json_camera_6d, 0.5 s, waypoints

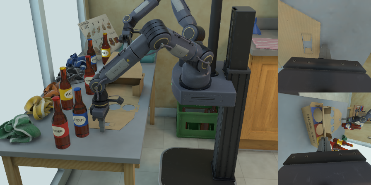R -85 -236 1732, -11 92 -38, -10 -39 -91, 1. L -163 164 1305, 1 90 43, -15 43 -89, 0. Base. Camera 719, -1 -90 -43
{"right": {"position": [-0.085, -0.236, 1.732], "rotation": [0.989, 0.059, -0.133, -0.100, -0.394, -0.914], "gripper": 0.001}, "left": {"position": [-0.163, 0.164, 1.305], "rotation": [0.989, 0.050, -0.139, -0.147, 0.426, -0.893], "gripper": 0.000}, "base": [0.000, 0.000, 0.000]}

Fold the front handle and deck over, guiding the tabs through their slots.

{"right": {"position": [-0.084, -0.233, 1.732], "rotation": [0.989, 0.056, -0.135, -0.103, -0.383, -0.918], "gripper": 0.000}, "left": {"position": [-0.163, 0.162, 1.310], "rotation": [0.990, 0.046, -0.131, -0.138, 0.426, -0.894], "gripper": 0.000}, "base": [0.000, 0.000, 0.000]}
